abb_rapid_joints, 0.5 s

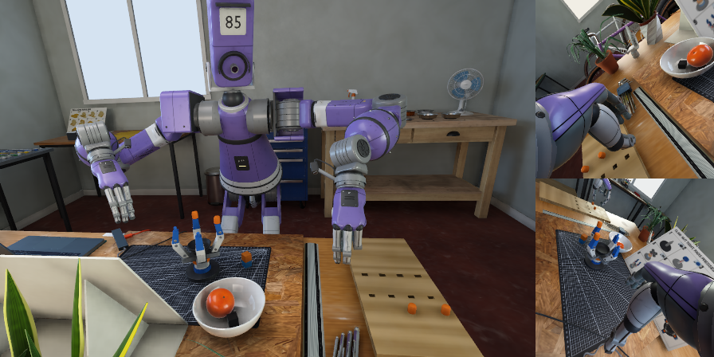R joints 41 61 6 129 81 -84 -8, 416 -258 171, 0 -1 -100, 70 71 -1, 96, tips 15 -12 123, 21 106 124, 4 106 125, -13 107 122. L joints 134 73 -113 111 65 -49 41, 534 311 127, -1 2 -100, -99 13 2, 28, tips 15 -25 125, 24 -68 126, 6 -68 126, -10 -40 66. Torso joints 359. Base. Camera 1081 223 479, -94 -11 -32, -11 99 -4
T_ROB_R: MoveAbsJ [41.0,60.9,6.0,128.7,81.2,-83.6,-8.5], vmax, fine, tool0;
T_ROB_R: g_MoveTo 96.0;
T_ROB_R: Set_thumb [15.1,-12.1,123.0];
T_ROB_R: Set_index [21.1,105.7,124.2];
T_ROB_R: Set_middle [4.0,106.4,125.3];
T_ROB_R: Set_ring [-12.5,106.8,121.6];
T_ROB_L: MoveAbsJ [133.6,73.2,-113.3,111.3,64.9,-48.6,40.9], vmax, fine, tool0;
T_ROB_L: g_MoveTo 27.8;
T_ROB_L: Set_thumb [15.0,-25.3,124.5];
T_ROB_L: Set_index [23.6,-68.1,125.9];
T_ROB_L: Set_middle [5.8,-68.0,125.6];
T_ROB_L: Set_ring [-9.9,-40.2,65.7];
Set_torso [358.7];
Set_base [0.0,0.0,0.0];

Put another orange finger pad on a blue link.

T_ROB_R: Set_thumb [14.9,-12.0,123.1];
T_ROB_R: Set_index [21.1,105.6,124.3];
T_ROB_R: Set_middle [3.9,106.3,125.3];
T_ROB_R: Set_ring [-12.6,106.7,121.6];
T_ROB_L: MoveAbsJ [126.4,73.7,-113.1,91.0,74.6,-37.2,25.5], vmax, fine, tool0;
T_ROB_L: g_MoveTo 27.9;
T_ROB_L: Set_thumb [15.2,-25.3,124.5];
T_ROB_L: Set_index [23.6,-68.2,125.9];
T_ROB_L: Set_ring [-10.5,-40.7,65.4];
Set_base [-0.1,0.0,0.0];
